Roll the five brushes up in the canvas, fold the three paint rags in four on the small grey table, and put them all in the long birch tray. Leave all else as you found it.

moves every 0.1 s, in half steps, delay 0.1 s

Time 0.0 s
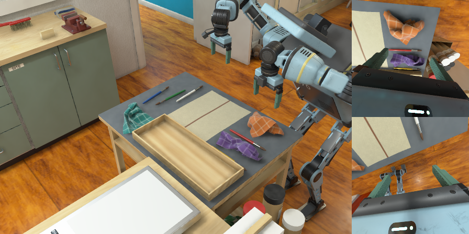C539 R543717637499600499448500585110e577665706 L581714537500600500554500416110e644676496

hold
B500499500
B501496501
B503491503
B504487505
B505483506
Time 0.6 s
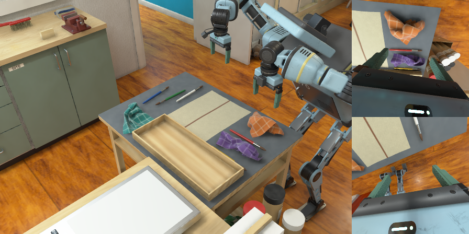C539 R542717637499600499447500585110e575665707 L580714538499600500554501416110e643676497

B507479507
B508475508
B509472509
B510469510
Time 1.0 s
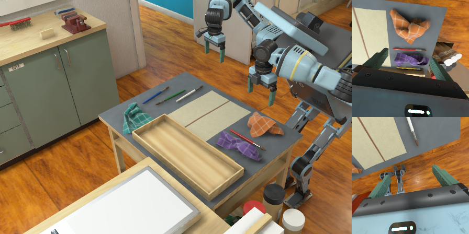C539 R534717640499600499445500584110e566665711 L575714542499600500556501417110e638676503

B510467511
B511465512
B511463512
B512463513
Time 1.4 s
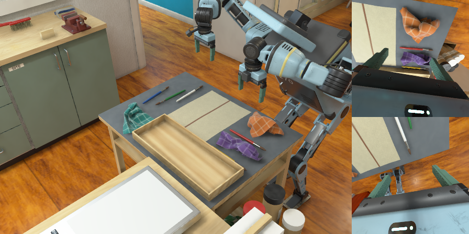C539 R522717646499600499443500582110e552665717 L566714548499600500558500419110e631676511

B512463513
B512462513
B512463512
B511464512
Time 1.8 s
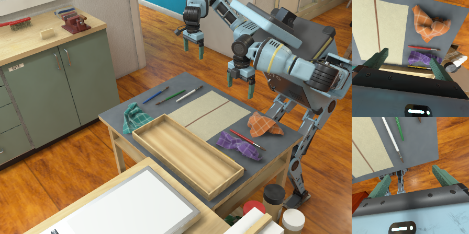C539 R508717651499600499440500580110e535665723 L555714555499600500561500421110e622676521

B511466511
B510467511
B509469510
B508473509
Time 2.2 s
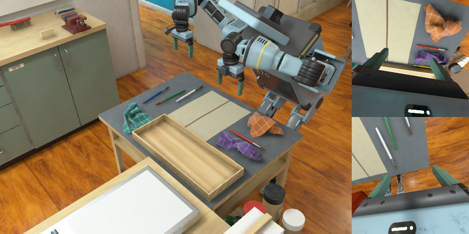C539 R495717655499600499437500578110e519665728 L545714561499600500564500423110e613676529

B508477508
B507480507
B505484506
B503488504
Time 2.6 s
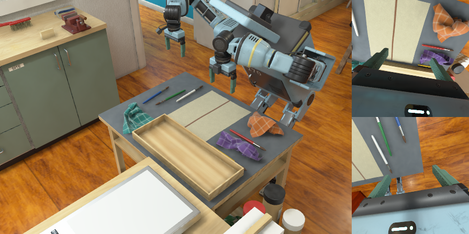C539 R485717658500600499435500576110e508665731 L538714565500600500566500425110e606676535

B502492502
hold
hold
hold
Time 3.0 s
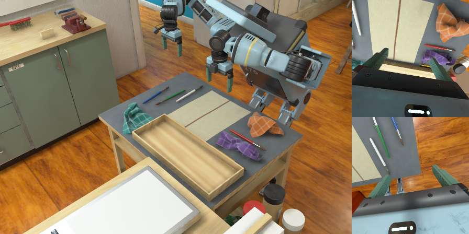C539 R482717659500600499434500575110e504665733 L536714567500600500567500425110e604676537

hold
hold
hold
hold
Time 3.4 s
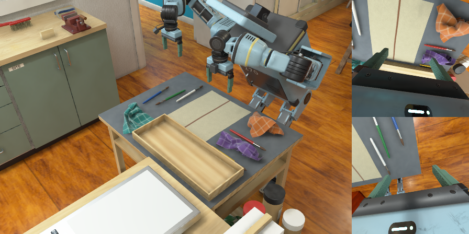C539 R482717659499600499434500575110e505665733 L536714567499600500567500425110e604676537

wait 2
R498500505500502500500
R495500509498504501500
R493502514497506499500
R491502519497508497500e506510519
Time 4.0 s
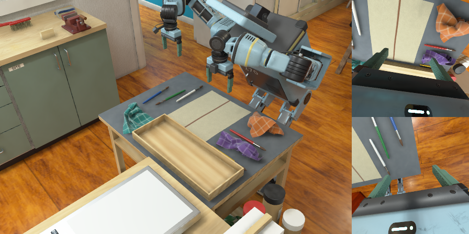C539 R481717660499600498436501577110e505666734 L536714567499600500567500425110e604676537

R489502524495512498500e509512525
R490504528495514498500e507520532
R490508533495514498500e506526534
R488510533492514497500e509530535
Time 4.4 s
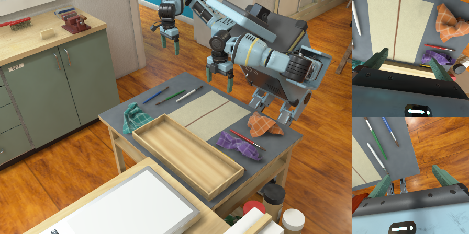C539 R479718666501600494443505582110e506669739 L536714567499600500567500425110e604676537

R488512533491516495500e508534538
R488516533491516495500e505540537
R490520533491516493500e504544535
R493526529490516491500e501552532
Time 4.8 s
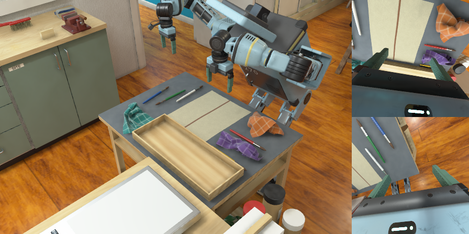C539 R476721673504599487453513587110e507677747 L536714567499600500567500425110e604676537

R494530522490514491500e500554530
R498534516489512490500
R501536508489510490500
R504538498490508487500e489564516
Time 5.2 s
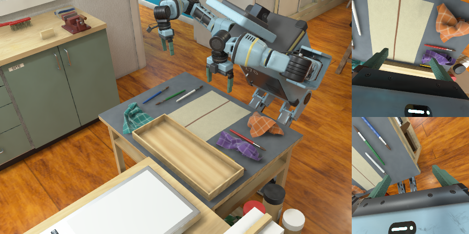C539 R476728677510597478464524590110e507689754 L536714567499600500567500425110e604676537

R507538491490506487500e483568505
R507540482490504487500e480570500
R511540471491500489500e474568490
R516536461493496490500e469564479
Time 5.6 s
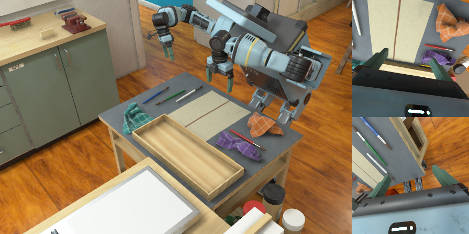C539 R477736674518594470470534589110e504704756 L536714567499600500567500425110e604676537

R519530453495494489500e463560470
R521528447496492491500e462554462 Le501496502
R523524442497490493500e461540456
R528518435498486496500e458536449
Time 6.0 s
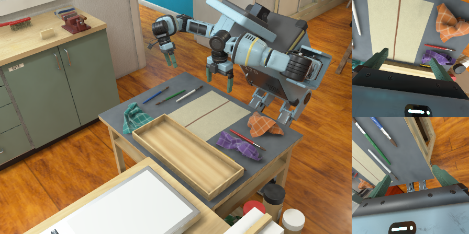C539 R481743664526591468468539586110e497717750 L536714567500600500567500425110e605675537

R528512435501486497500e459528441
R530508439503486501500e462516442
R531506441503484503500e463506435
R532502443507484506500e464500437
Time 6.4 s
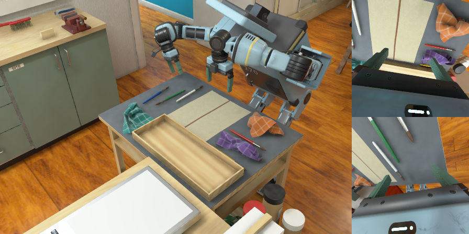C539 R488745650530591473459538583110e488723737 L536714567500600500567500425110e605675537

R532498444506484508500e468490436
R532498449507484510500e471484434
R529496457509484511500e475478439
R525496463510486513500e480470443
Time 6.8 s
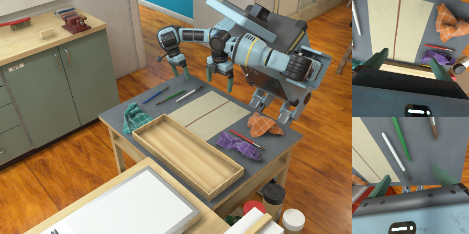C539 R495745639527595482447530579110e481721723 L536714567499600500567500425110e605675537

R524496465509488516500e483468442
R521494469509490516500e487468449
R517494475509490516500e491464454
R514494481508492514500e494468461
